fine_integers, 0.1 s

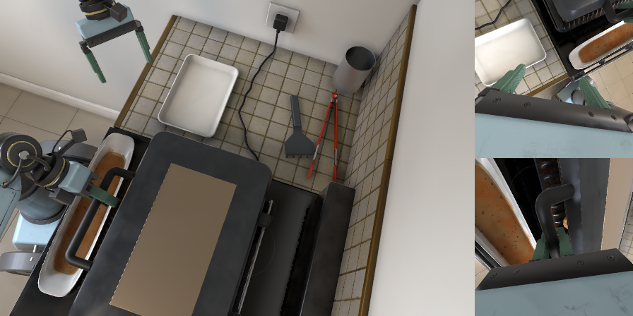R 421 -169 98, 62 -16 -77, 74 -20 64, 18. L 424 130 172, 30 -43 -85, -81 -59 1, 106. Camera 646 -389 883, 6 40 -92, 100 4 8
42100,-16885,9766,20127,15363,5662,1838,42369,12983,17150,24936,-12707,6971,10579

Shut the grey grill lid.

42050,-16822,9686,20284,15424,5587,110,42374,13000,17147,24935,-12707,6970,10579
